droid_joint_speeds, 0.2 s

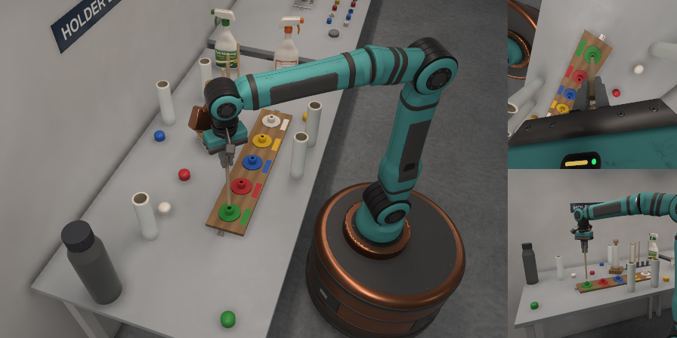R joints -29 -1 97 0 85 79, 574 280 254, 0 0 -100, 77 63 0, 10. Base. Camera 304 1065 1145, 16 -65 -74, -97 -25 1

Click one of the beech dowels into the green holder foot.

[0.00, 0.01, 0.08, 0.00, -0.09, 0.00, 1.00, 0.000, 0.000, 0.00]
